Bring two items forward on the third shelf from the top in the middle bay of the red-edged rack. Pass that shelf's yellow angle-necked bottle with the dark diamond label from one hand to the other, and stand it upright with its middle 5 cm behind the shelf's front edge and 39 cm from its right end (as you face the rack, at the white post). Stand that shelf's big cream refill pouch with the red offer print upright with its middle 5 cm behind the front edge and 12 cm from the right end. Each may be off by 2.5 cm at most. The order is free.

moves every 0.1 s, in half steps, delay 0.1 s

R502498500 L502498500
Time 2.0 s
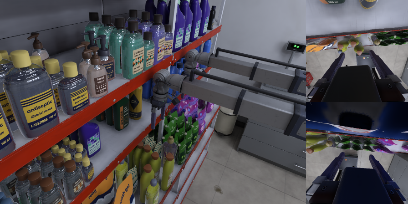C533 R560659521500600500552500586080e581596508 L516659448500600500551500586080e537596435

R502504500 L502504500
R502518498e500520500 L502518500e500520500
R502534498e500536500 L502534500e500536500
R502544498e500544500 L502544498e500544500
R502542500e500544500 L502542498e500544500
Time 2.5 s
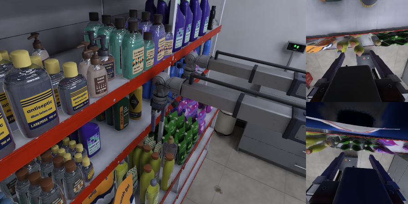C533 R560664521500600500552500586080e581600508 L516664448500600500551500586080e537600435

R502528500e500530500 L502528498e500530500
hold
L502498500
hold
hold
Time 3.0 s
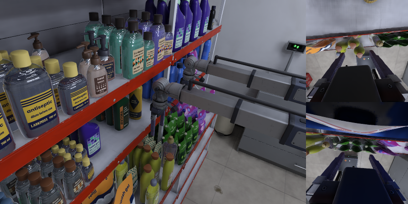C533 R560669521500600500552500586080e581606508 L516669448500600500551500586080e537606435

hold
R501498496503502505500 L499498506503498505494
R502496489507502513500 L498496517507498513500
R504494483513504520500 L494494528513496520500
R505490478516506527500 L490488537516494527500
R505484478519508531500 L488484539518492533500
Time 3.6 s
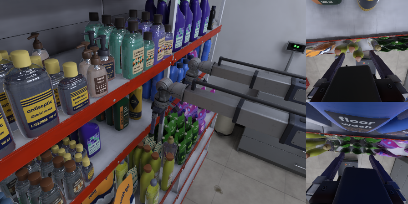C533 R560669519490599506553500585080e586606504 L515669452491599506549500587076e541606435

R508480480521508530500 L489478541518494535500
R510474481521508530500 L488474538518494533500
R512470481521508530500 L487468536518494533500
R516464480521508530500 L489464533516492533500
R518460482523508530500 L492458530516492535500
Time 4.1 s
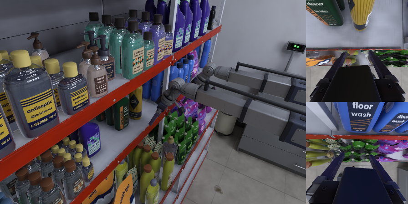C533 R562663513464589527560500580080e607606485 L511662463459589520543500590074e557606436

R520456481523508530500 L494454526516492535500
R522452481523508530500 L495450524516494535500
R529446481523508530500 L497446521516494535500
R533442480525508529500 L498442521514494536500
R536440478525508527500 L502438518514492534500
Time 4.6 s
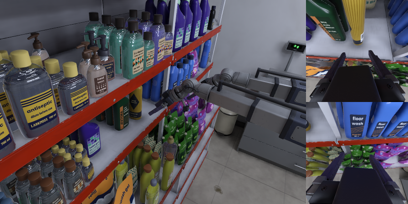C533 R567652509448573544565500576080e621606472 L509652468436572526538500592074e568606436

R538436477525508527500 L505434513514492536500
R542434476525508527500 L508434510514494534500
R544434476524506525500 L510438508511496530500
R538444479519506520500 L510454506507496523500
R527458484514504515500 L507472503505498513500
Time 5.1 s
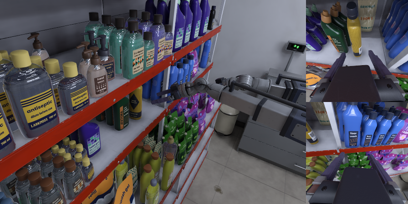C533 R578637503437549561569500572080e638606457 L511637472418549529533500594074e580606437

R515476493508502508500 L502486502
hold
hold
hold
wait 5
L486498503
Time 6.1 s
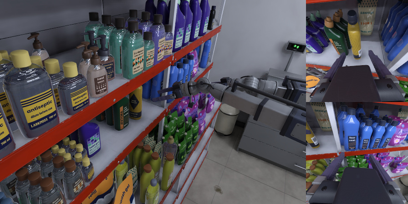C533 R580633502436542564570500571080e644606453 L512635472416545529533500594074e583606437

L469498507
L446500514
L431500520
L425500523
L427500522
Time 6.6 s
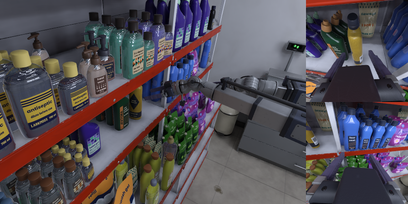C533 R580633502436542564570500571080e644606453 L500635475416545529533500594074e573606440

L429500522
L433498521500500500500
L443498519
L454498514
L470498511
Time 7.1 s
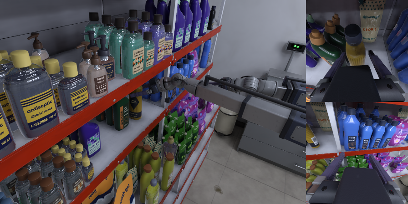C533 R580633502436542564570500571080e644606453 L483635481416546529533500594074e556606447

L481496506
L492496502
L498498500
hold
L502498500500500500497
hold
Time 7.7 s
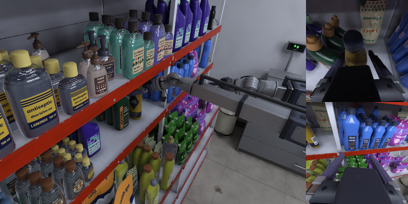C533 R580633502436542564570500571080e644606453 L479635482416546529533500594074e552606448

hold
L500498500500500500497
hold
L502498500500500500497
hold
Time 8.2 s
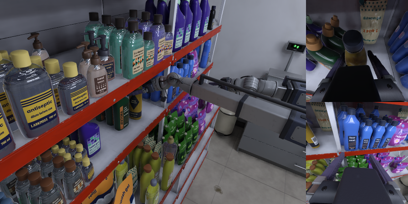C533 R580633502436542564570500571080e644606453 L479635482416546529533500595065e552606448

L502496500500500500497
hold
L500498500500500500497
hold
L502498500500500500497
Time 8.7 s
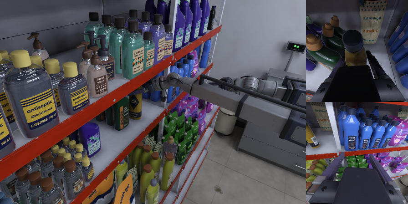C533 R580633502436542564570500571080e644606453 L479635482416546529533500595059e552606449

hold
L502496500500500500497
hold
L500498500500500500497
hold
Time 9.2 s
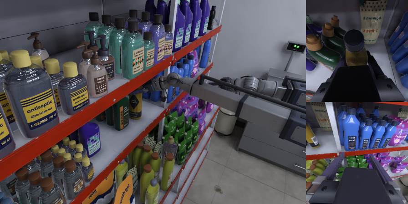C533 R580633502436542564570500571080e644606453 L479635482416546529533500595052e552606448

hold
hold
L502498500
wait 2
L504498499
L508498498
L517498494
L526498490
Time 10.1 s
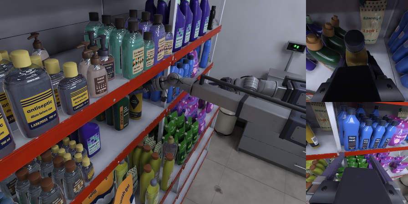C533 R580633502436542564570500571080e644606453 L480635482416546529533500595052e552606448

L536498488
L542500485
L547502483
L551504480500498498500
L551506482499498496500
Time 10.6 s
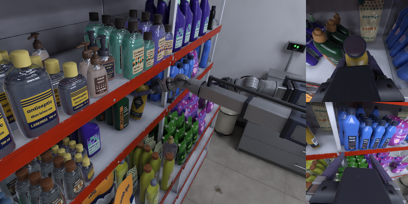C533 R580633502436542564570500571080e644606453 L490635478416546529533500594052e563606444

L551510482499500494500
L546510484499500494500
L536510488499500494497
L521506493
L510504498
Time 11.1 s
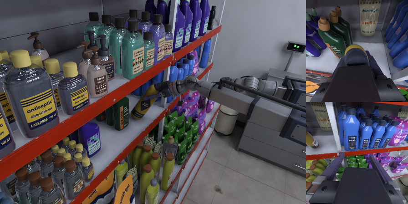C533 R580633502436542564570500571080e644606453 L500637475417549528532501595051e571606441

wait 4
L500500500502500498490
L500500500502500498490
L500500502500502500490
L500500502498504500500
L501500506492512502500
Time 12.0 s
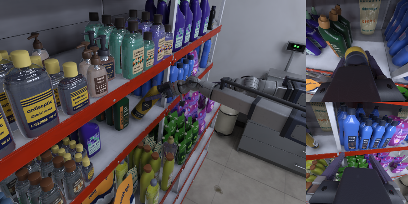C533 R580633502436542564570500571080e644606453 L502638474418550528533501594051e572606441

L502500508486518503500
L504500507481524506500
L506502507477528507500
L506502507475530510500
L506500509474528510500
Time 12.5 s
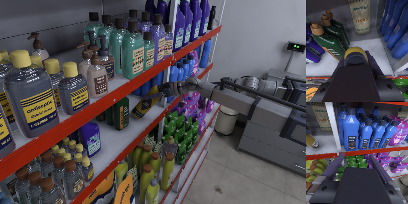C533 R580633502436542564570500571080e644606453 L503638476421550535547513587051e571606438

L508500508474528512500
L510500506476530512500
L511500504476530512500
L511500502476530513500
L513500501476530513500
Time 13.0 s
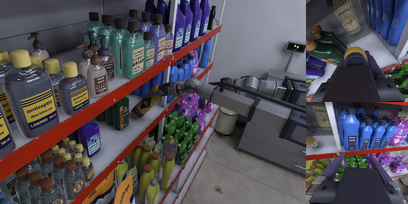C533 R580633502436542564570500571080e644606453 L504639479427551544565535567051e570606435

L515498503479530515500
L515492505481530517500
L516484507484528520500
L516476507485528526500
L516470509488526527500
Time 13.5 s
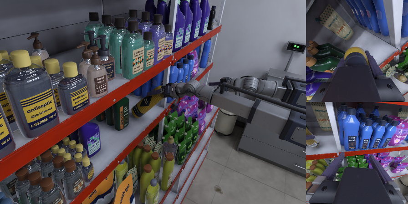C533 R580633502436542564570500571080e644606453 L507639480433551554574553541051e570606431

L517466511490526529500
L519466510492526528500
L521466510492526530500
L521462510492524530500
L523462509493522532500
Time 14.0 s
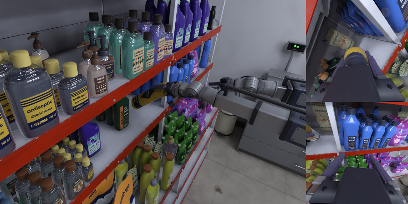C533 R580633502436542564570500571080e644606453 L512632483436540566564574517051e573606427

L525462509493522532500
L526464508494522530500
L526464506495522532500
L528462506495522532500
L528464504497520531500
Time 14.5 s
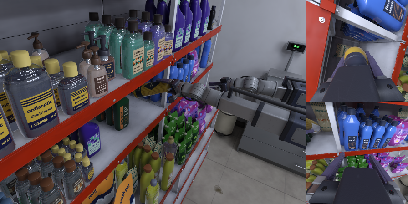C533 R580633502436542564570500571080e644606453 L517625485441528576547588504051e575606424

L523470503497516525500
L517476502498510519500
L511484502
L506490501499502506500
L504492499501500504500
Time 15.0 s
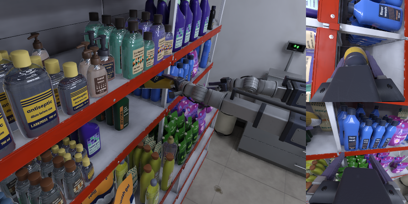C533 R580633502436542564570500571080e644606453 L522619487446520582531595497051e576606421

hold
hold
R502500498 L502496500
R502510498e500514498 L502506500e500514500
R502526500e500528498 L502520500e500528500
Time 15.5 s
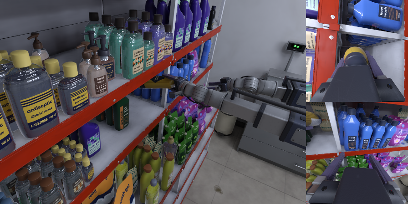C533 R580633502436542564570500571080e644607453 L522619487446520582530595497051e577607421

R502540500e498540500 L502536498e500540500
R502552500e498546500 L502548498501500504500e500546500
R502558500e496548501 L502554500e498548500
R502556500e496548501 L502550500e500548500
R502552500e498546500 L502546500505500505500e500546500
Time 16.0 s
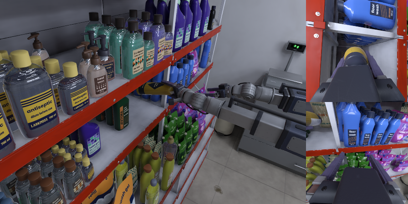C533 R580644502436543563570500571080e644616453 L522630486446521582531595495051e576616421

R502552500e498548500 L502546498e500548500
R502550500e498546500 L502546500e500546500
R502548500e500546498 L502544500e500546500
R502548498e500546498 L502544500e500546500
R502548498e500548498 L502542498e500548498
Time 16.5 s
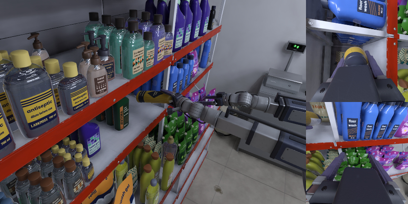C533 R580658502436544563570500571080e643631453 L522644487446521582531595495051e576631421

R502540500e502546498 L502536498e502546498
R502528500e502536498 L502522500e502536498
hold
hold
hold
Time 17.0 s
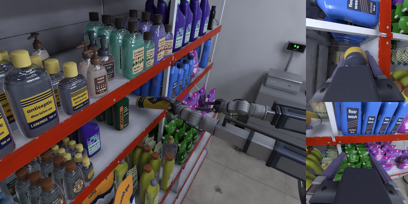C533 R580666502436542564570500571080e644639453 L522651487446519582530595497051e577639421

hold
L500494502
L492494512504500499500
L479492527507498496500
L459490548512498491500
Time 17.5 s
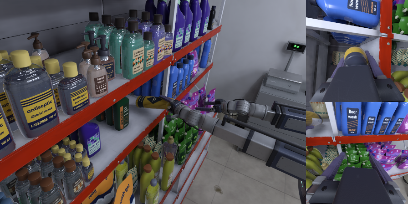C533 R580665502436542564570500571080e644639453 L521651488446520582531595498051e576639422

L445488566515496486500
L437488577519496483500
L436486580519496483500
L436486580519496483500
L435486576519496483500
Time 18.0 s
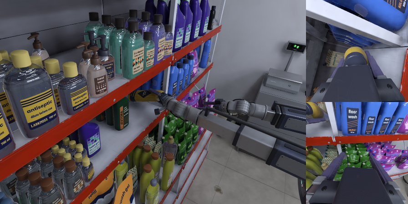C533 R580665502436542564570500571080e644639453 L506650506447517583545589511051e562639437

L438488569515498486500
L438490563512498491500
L440490554
L443492546
L456492532
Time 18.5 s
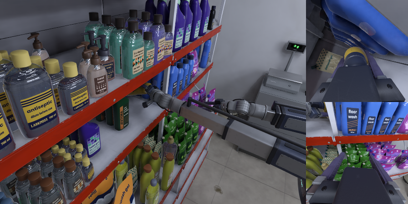C533 R580665502436542564570500571080e644639453 L490649523447516583554582519051e544639454

L470492521
L488492509
hold
L503492497502500502500
hold
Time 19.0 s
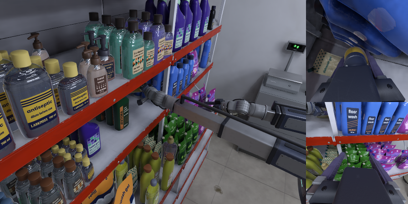C533 R580665502436542564570500571080e644639453 L484649527447516583554582519051e537639459

hold
L493492504
L484492510
L469490517503500503500
L462490523
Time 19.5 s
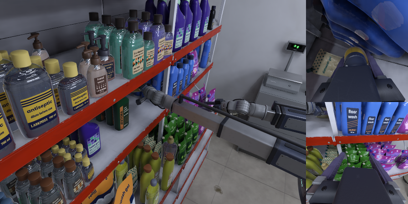C533 R580665502436542564570500571080e644639453 L481649529447516583555582519051e534639461

L456490524
L460492523
L464492520
L467492520
L476492513503490503500
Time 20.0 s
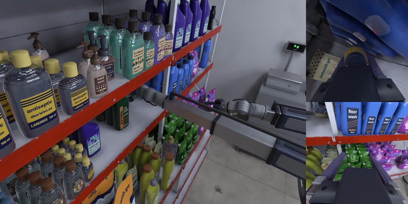C533 R580665502436542564570500571080e644639453 L470649535447516583554582519051e523639468

L485492505503482503500
L501492496501476504500
L509492486501472504500
L516490478503474503500
L520490477503478503500
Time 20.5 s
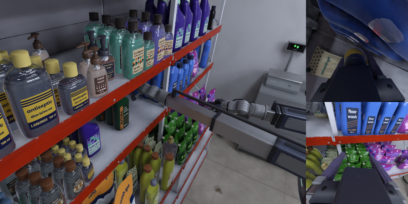C533 R580665502436542564570500571080e644639453 L469649534432516571550582529051e531639473

L524490478503484503500
L526492478501484504500
L527490475501486504500
L522490481
L513490483501494504500
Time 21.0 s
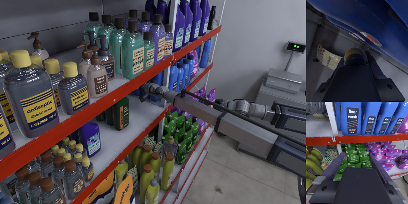C533 R580665502436542564570500571080e644639453 L475649530424516563546582535051e541639473

L505492487
hold
hold
L499494494
hold
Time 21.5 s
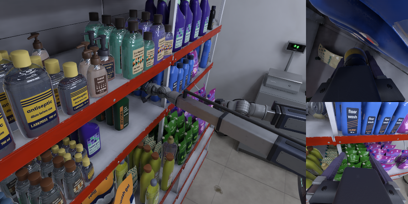C533 R580665502436542564570500571080e644639453 L476649529423516562545582536051e542639473

hold
L496492499
L489492505501500504500
L476492512
L465492516501498504500
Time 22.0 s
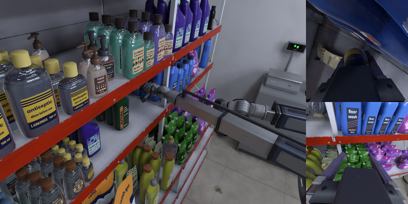C533 R580665502436542564570500571080e644639453 L474649529423516562545582535051e541639474

L459492517501496504500
L458492515501494504500
L469492507502492502500
L481492496503488503500
L500490484501486504500
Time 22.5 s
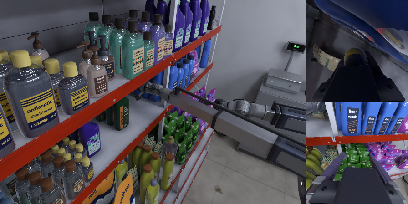C533 R580665502436542564570500571080e644639453 L464649533419516557543582538051e533639481

L512490473501486504500
L520490461501488504500
L522490460501490504500
L522492462501490504500
L525492464499490504500
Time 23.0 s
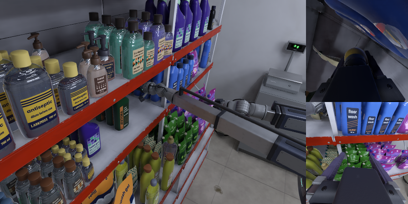C533 R580665502436542564570500571080e644639453 L467649526414516549539582542051e538639479

L527492465499490504500
L528492467501490504500
L523492472500492502500
L518494478
L509492486
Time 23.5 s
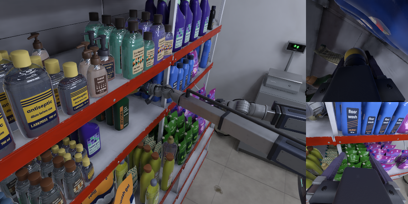C533 R580665502436542564570500571080e644639453 L473649519411516543536582545051e546639475

L504492491499498504500
hold
hold
hold
L511492495499502504500
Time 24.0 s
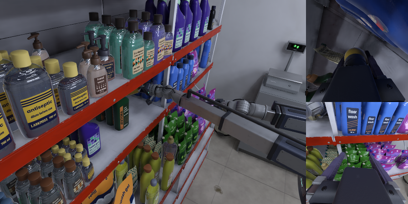C533 R580665502436542564570500571080e644639453 L474649518411516543536582545051e548639474

L525492490499508504500
L546492486501516504500
L559492479502522502500
L555492471502522502500
L542490468504518501500
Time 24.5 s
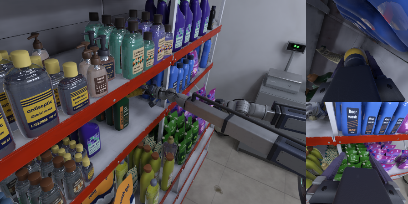C533 R580665502436542564570500571080e644639453 L484649514418516555543581540051e554639463

L531490466504516501500
L528490467504514501500
L524488468505512503500
L523488466504512501500
L525490464506512501500
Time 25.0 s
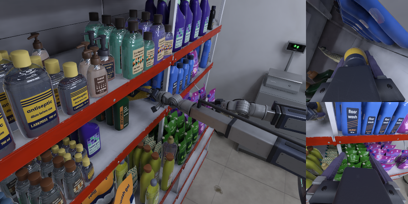C533 R580665502436542564570500571080e644639453 L491649507426516565549579537051e557639450

L527488463508512498500
L528484459515512495500
L526480453522510489500
R499494496504498499500 L521476454529506483500
R497492495507496496500 L515474458533504480500
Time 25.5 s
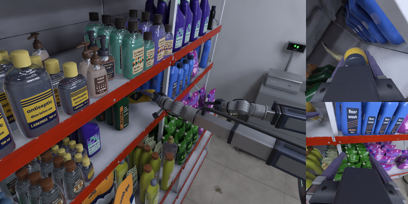C533 R580665502436542564570500571080e644639453 L496647497433513573559570541051e558639438

R492486490517490492500 L512476462532504478500
R486482485526486486500 L512476461532502478500
R483478481531482485500 L514476460532502478500
R483476481531482485500 L514474460532504477500
R483474479531482485500 L512476461532504477500
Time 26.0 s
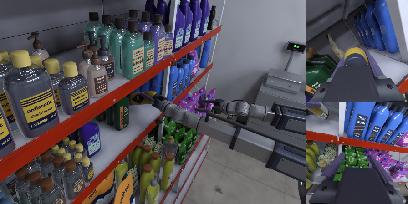C533 R577662499432537564561479576080e643639451 L499643487437506578572543555051e559639427

R483474477533482484500 L510478461531504475500
R483474479533482484500 L509482459529504475500
R483474479533484484500 L507484459529506473500
R483474479533484484500 L505484458530506471500
R485474477535484484500 L503484458528506471500
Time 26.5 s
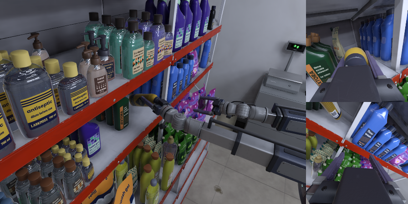C533 R572656494427528563545450574080e641639448 L501640477442501581581509558051e560639416

R485474477536486486500 L505486458528504471500
R485474477534486486500 L505486460526506472500
R485474477534488486500 L508486461528506469500
R485474477536488486500 L508488463526506468500
R485474477536488486500 L511492469524506468500
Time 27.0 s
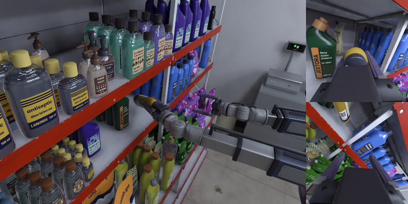C533 R567650487423518561526422557080e640639444 L502638466447499585581470550051e558639403

R487474476536488486500 L514494472524506468500
R488474476536490486500 L517494476523506466500
R488474474536490488500 L517496476521506467500
R486472474536490488500 L517496476521506465500
R486472474536492488500 L519496475521508465500
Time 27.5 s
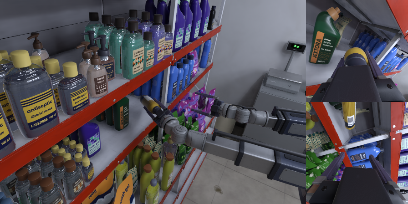C533 R563645482419510558513407534080e639639441 L505639460451499587571442539051e559639398

R488474474536494488500 L519494475521508465500
R488474474536494488500 L520496477519508465500
R491476477531494491500 L528494486519508465500
R494480483525496492500 L535494492517512467500
R498486490515498495500 L543492499517514467500
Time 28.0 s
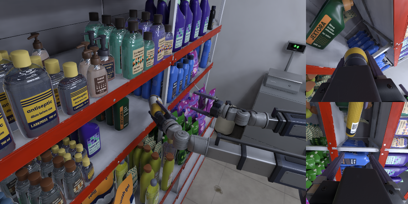C533 R560639475416500555501400503080e637639437 L512639455459500591549415522051e561639390

L546494502515516466500
R499496494 L550494503515518466500
R495496489 L549492501515518466500
R486496472 L549492499513516466500
R474496459 L551492497513516464500
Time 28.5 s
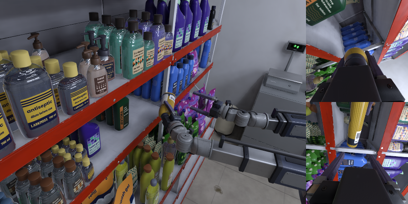C533 R559639473416500555500400500080e636639436 L522639455472501596526404508051e563639388

R468498450 L549494497511516467500
R467498446 L542494497510516469500
R473498455 L530494497505510478500
R480496467 L516494498504504489500
R490496484
